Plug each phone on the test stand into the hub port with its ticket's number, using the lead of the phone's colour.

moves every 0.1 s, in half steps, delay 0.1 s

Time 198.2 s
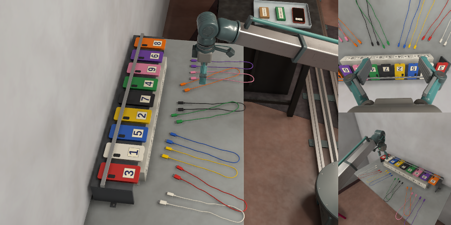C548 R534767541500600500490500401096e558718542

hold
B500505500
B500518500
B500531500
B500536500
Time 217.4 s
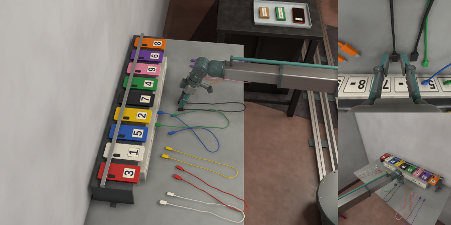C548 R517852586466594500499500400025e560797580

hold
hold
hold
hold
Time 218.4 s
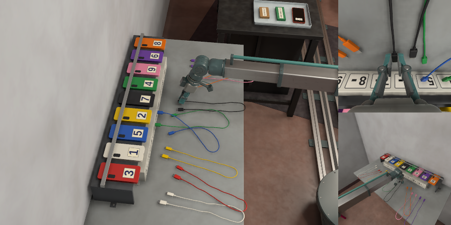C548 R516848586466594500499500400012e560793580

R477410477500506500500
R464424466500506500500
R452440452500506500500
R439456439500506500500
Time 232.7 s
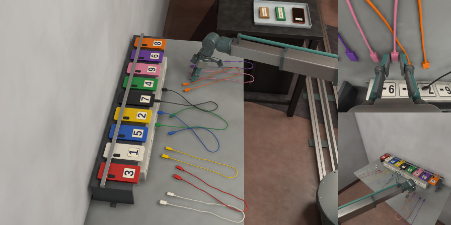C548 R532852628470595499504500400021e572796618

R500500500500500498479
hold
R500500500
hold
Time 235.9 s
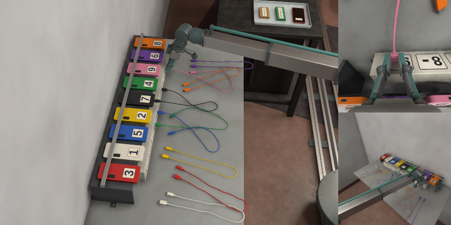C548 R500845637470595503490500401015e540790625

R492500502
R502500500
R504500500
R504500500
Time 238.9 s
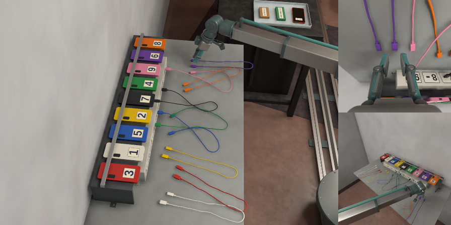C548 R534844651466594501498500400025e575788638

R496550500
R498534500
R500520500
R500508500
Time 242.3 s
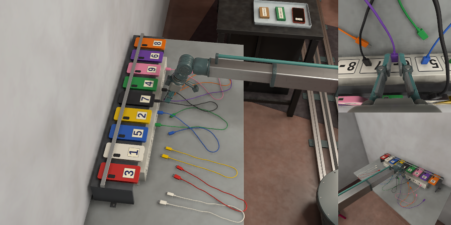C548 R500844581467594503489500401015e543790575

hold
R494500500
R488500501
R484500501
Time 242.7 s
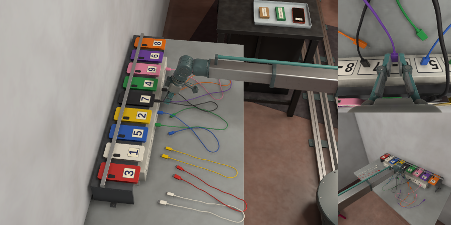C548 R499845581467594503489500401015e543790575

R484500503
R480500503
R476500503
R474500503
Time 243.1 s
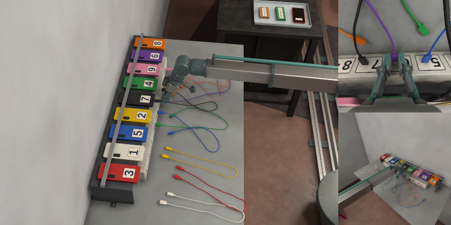C548 R496845581467594503489500401015e540790575

R470500503
R472500503
R482500501
R492500500
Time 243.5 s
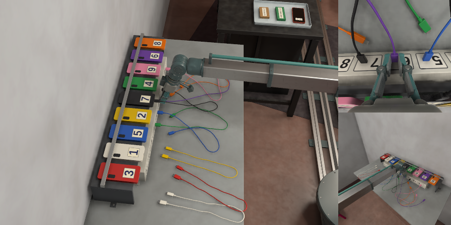C548 R495845582469595503489499401015e537790576

R502500500
R504500500
hold
hold
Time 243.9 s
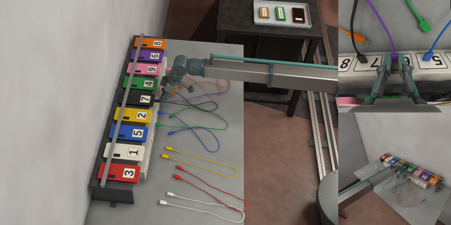C548 R495845582467594503489500401015e538790575

R504500500500500500510
hold
hold
hold
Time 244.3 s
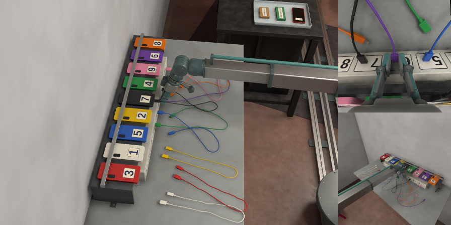C548 R495845581466594503489500401021e539790575

hold
hold
R506492498500498500500
R514478497500494500500
R520472495500484500500
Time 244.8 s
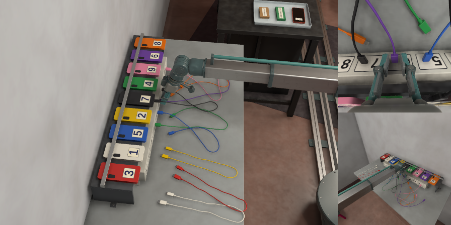C548 R495845581466594503490500401025e539790575

R518474493500470500500
R514484491500460500500
R510490490500456500500
R510494490500456500500
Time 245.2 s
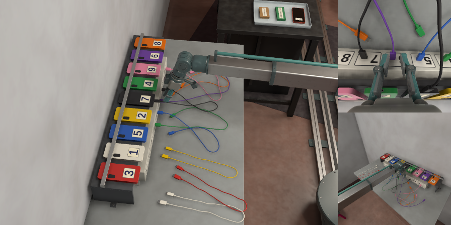C548 R498840580466594498505500400025e542786577

R507496488500454500500
R507498488500454500500
R505498486500454500500
R507498486500456502500
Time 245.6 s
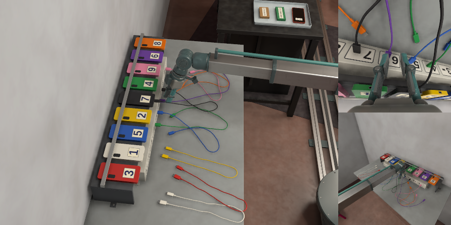C548 R500839578468594489532500405025e542785580

R507500484500456502500
R507508482500460500500
R507518480500470500500
R507520484
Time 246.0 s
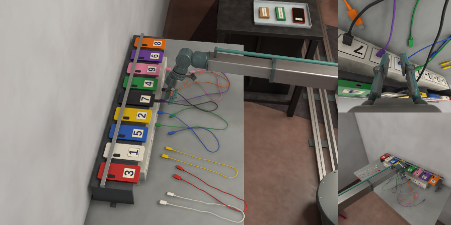C548 R501840576471594481556500417025e542786581

R506514490500492500500
R502506496500498500500
hold
hold
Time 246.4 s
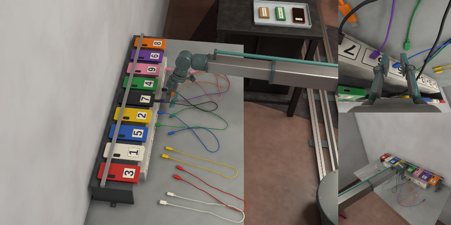C548 R502842573473594479562500422025e542788580

hold
R508520492500498500496
R515540481
R523546469
R524536465500498500500
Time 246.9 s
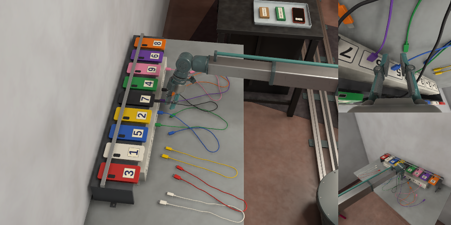C548 R503845572473594479563500422021e543791579

R519526471
R511526483
R504520494
R502510498
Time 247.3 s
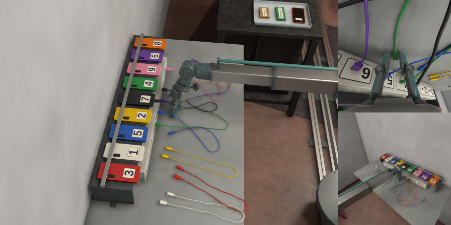C548 R506851567473594479563500423021e546796575

hold
R500498500500500500479
hold
hold
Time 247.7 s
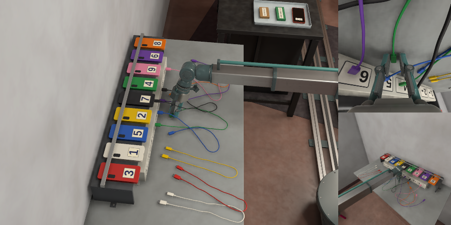C548 R507852567473594479563500423021e546797574

hold
hold
hold
hold
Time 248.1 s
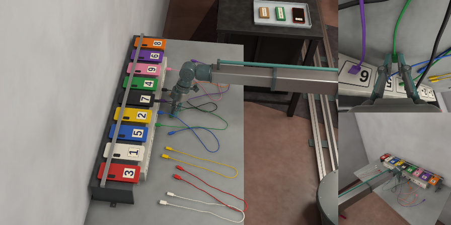C548 R507852567473594479563500423012e546797574

hold
R503490524500504500500
R504476544500512500500
R504458546500524500500
R503444530500536500500
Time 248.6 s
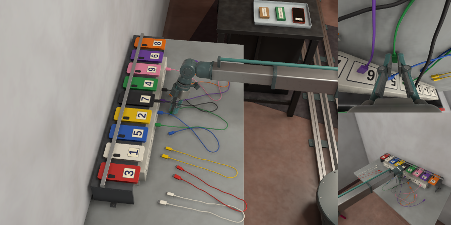C548 R507850571472594480560500420012e547795577

R501440514500542500500
R496438508500546500500
R492444510500546500500
R489448513500546500500
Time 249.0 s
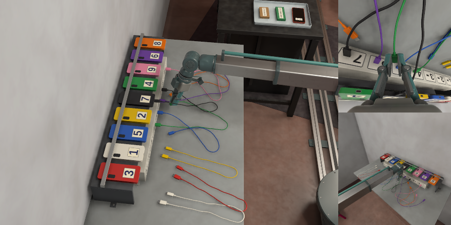C548 R507839574468594487538500407012e549786577

R485448519500546500500
R481452525500546500500
R474456535500546500500
R468462544500544500500
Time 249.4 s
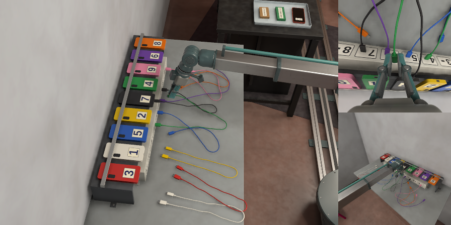C548 R504830578466594496510500401012e548778575

R462472550500534500500
R464484550500524500500
R474494535
hold
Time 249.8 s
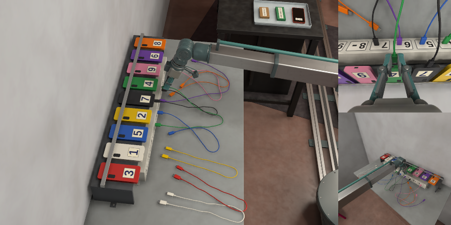C548 R498826586466594503490500400012e542773579

hold
hold
R494500500
R486500501
R482500501
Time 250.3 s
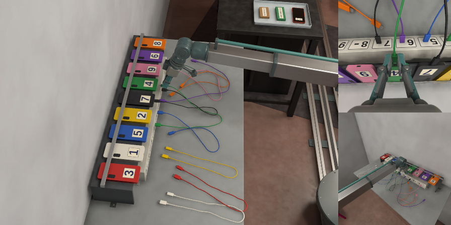C548 R497826587466594503489500401012e541773580

R484500501
R482500501
R478500501
R474500501
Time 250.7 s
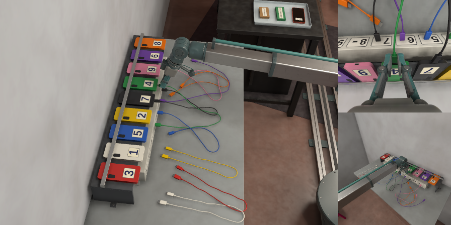C548 R494826588467594503489500401012e538773581

R470500503
R470500503
R474502503
R492502500
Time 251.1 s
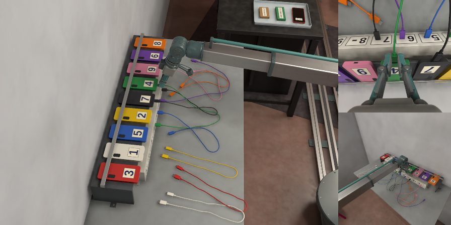C548 R493825588468595503489500401012e535773581

R502502500
R504502500
hold
hold
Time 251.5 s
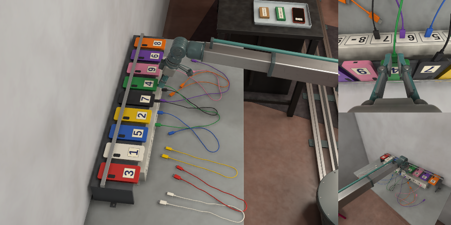C548 R493825588466594503489500401012e537773581

R504500498500500500513
hold
hold
R500500500
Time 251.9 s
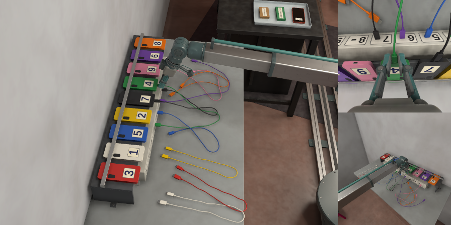C548 R493826588466594503489500401020e537773581

R506492498
R516478495
R523470475500502500500
R525472443500504500500
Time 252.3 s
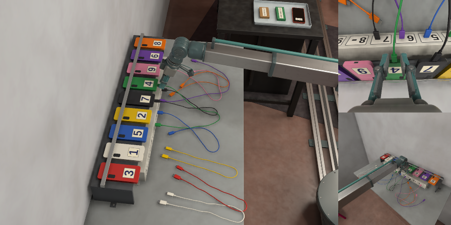C548 R494824587466594503489500401025e538772580

R522482409500506498500
R519490387500508498500
R514496377500510500500
R514498373500510500500
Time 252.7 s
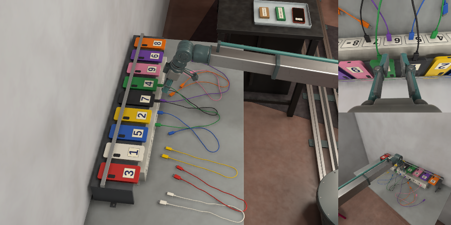C548 R498820574466594504486500401025e542768568

R512500371500510500500
R512500371500512500500
R512502373500512500500
R512502375500512500500
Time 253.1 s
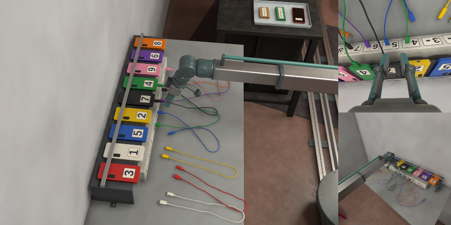C548 R500820551467594507480500402025e544768546

R513508383500512500500
R511516393500510500500
R510530409500508500500
R507544426500506500500
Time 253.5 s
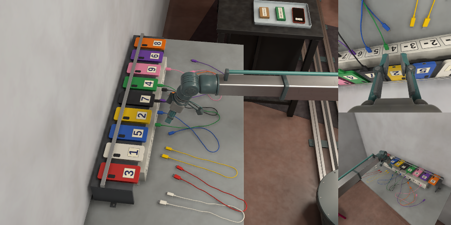C548 R503821530467594510473500404025e546769526

R505560442500506500500
R504576456500506500500
R503582472
R501574484498504500500
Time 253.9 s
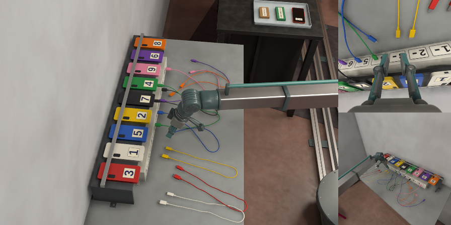C548 R504831519467594511469501405025e547778515

R502554492
hold
R500510500
hold
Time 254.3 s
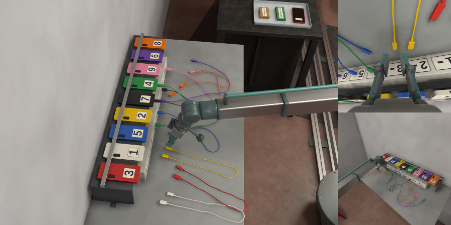C548 R504841517468594511467500406025e547787514

hold
hold
R498522500
R494544500
R494556500
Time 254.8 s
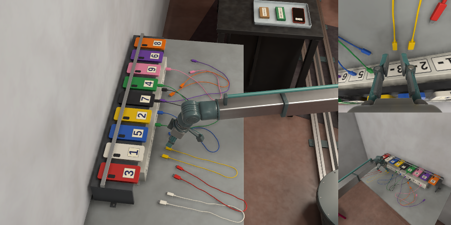C548 R504842517468594511467500406025e547788514

R494550500
R498532500
R500520500
hold
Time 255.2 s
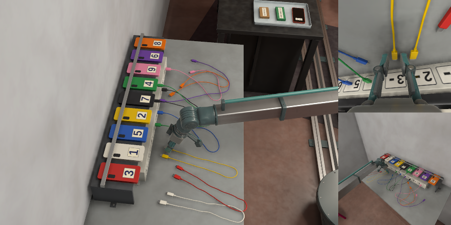C548 R503851517468594511467500406025e546796514

hold
R500500500500500500475
hold
hold
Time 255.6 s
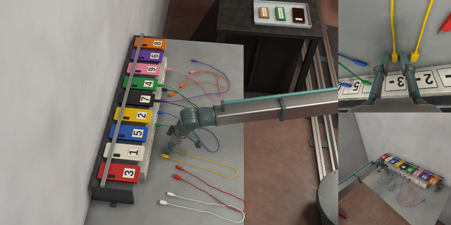C548 R503852517468594511467500406025e546797514

hold
hold
hold
hold
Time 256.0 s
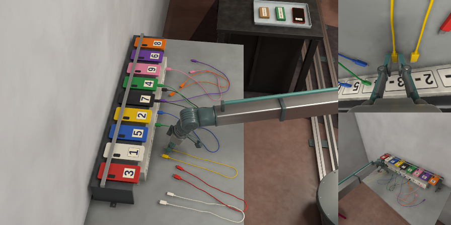C548 R503852517468594511467500406012e546797514

hold
R500472500500498500500
R500444502500496500500
R498416506500492500500
R494408510500486500500
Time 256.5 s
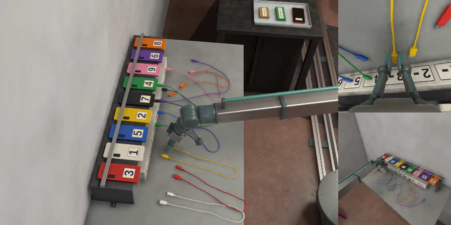C548 R503846517467594511469500405012e546793514

R487412521500484500500
R481424533500482500500
R474440547500482500500
R469454557500482500500
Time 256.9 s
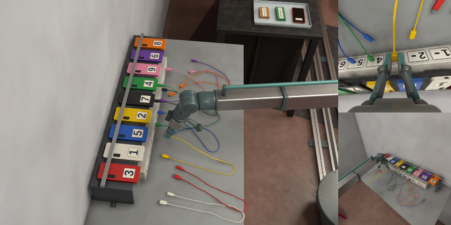C548 R501832521467594507478500402012e545780518

R463468568500484500500
R459480574500486500500
R463490568500490500500
R468496555
